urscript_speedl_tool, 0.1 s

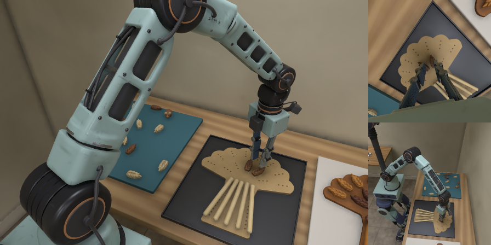R 224 604 622, 1 100 1, 50 1 -86, 27. Base. Camera 674, -1 60 80, 100 1 0

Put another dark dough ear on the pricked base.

speedl(in_tool([-0.112, -0.194, -0.025, -0.02, -0.03, -0.08]), a=5)
rq_move(201)
set_base([0.000, 0.000, 0.00])
